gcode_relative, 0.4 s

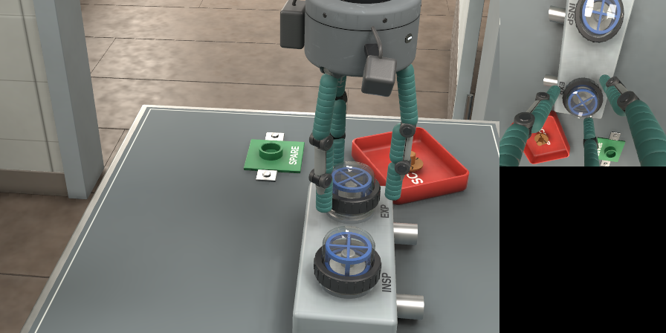R 571 126 80, 0 0 -100, -61 -79 0, 68. Camera 558 -514 505, -12 83 -54, 99 13 -2

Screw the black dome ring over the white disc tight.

G91 G1 X-0.1 Y0.0 Z-2.1
